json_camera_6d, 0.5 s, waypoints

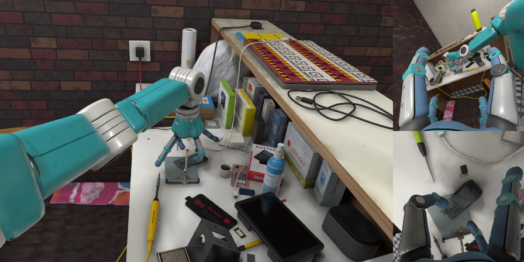R -21 64 864, 1 84 54, 57 44 -69, 49, tips 0 -32 112, 95 0 110, 0 31 112, -96 0 108. L -576 -76 412, 97 0 26, 25 22 -94, 126, tips 0 73 123, 73 0 123, 0 -73 123, -73 0 123. Camera 528, 7 -86 -51
{"right": {"position": [-0.021, 0.064, 0.864], "rotation": [0.820, -0.319, 0.476, 0.573, 0.438, -0.693], "gripper": 0.049, "thumb": [0.000, -0.032, 0.112], "index": [0.095, 0.000, 0.110], "middle": [0.000, 0.031, 0.112], "ring": [-0.096, 0.000, 0.108]}, "left": {"position": [-0.576, -0.076, 0.412], "rotation": [0.059, -0.976, -0.209, 0.254, 0.217, -0.943], "gripper": 0.126, "thumb": [0.000, 0.073, 0.123], "index": [0.073, 0.000, 0.123], "middle": [0.000, -0.073, 0.123], "ring": [-0.073, 0.000, 0.123]}}

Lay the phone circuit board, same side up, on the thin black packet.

{"right": {"position": [-0.024, 0.073, 0.869], "rotation": [0.820, -0.318, 0.475, 0.572, 0.438, -0.693], "gripper": 0.045, "thumb": [0.000, -0.030, 0.110], "index": [0.097, 0.000, 0.108], "middle": [0.000, 0.030, 0.111], "ring": [-0.096, 0.000, 0.109]}, "left": {"position": [-0.576, -0.076, 0.412], "rotation": [0.062, -0.974, -0.217, 0.253, 0.226, -0.941], "gripper": 0.126, "thumb": [0.000, 0.073, 0.123], "index": [0.073, 0.000, 0.123], "middle": [0.000, -0.073, 0.123], "ring": [-0.073, 0.000, 0.123]}}
